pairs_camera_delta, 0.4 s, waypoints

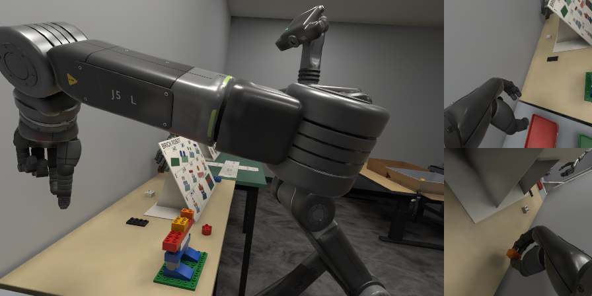R -323 113 1189, -45 88 11, 9 17 -98, 10, tips 15 32 124, 23 58 125, 6 58 125, -10 40 61, -21 41 55. L -262 72 366, -10 98 16, 62 19 -76, 49, tips 15 -15 124, 23 -79 125, 6 -78 125, -10 -40 66, -21 -39 60. Base. Camera 390, 10 -98 -16

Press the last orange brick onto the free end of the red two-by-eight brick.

R: position x=+38 y=-96 z=-74 rotation rx=-0.4 ry=-2.8 rz=+0.0 grip=-10 thumb thumb_x=+2 thumb_y=+21 thumb_z=-8 index index_x=-2 index_y=-11 index_z=-5 middle middle_x=+0 middle_y=-10 middle_z=-5 ring ring_x=+0 ring_y=+1 ring_z=-4 little little_x=+0 little_y=+0 little_z=-3 | L: position x=+1 y=+1 z=+0 grip=-1 thumb thumb_x=+0 thumb_y=+0 thumb_z=+0 index index_x=+0 index_y=-1 index_z=+0 middle middle_x=+0 middle_y=+0 middle_z=+0 ring ring_x=+0 ring_y=+0 ring_z=-1 little little_x=+0 little_y=+1 little_z=-1 | base forward=+0 left=+0 turn_left=+0.0
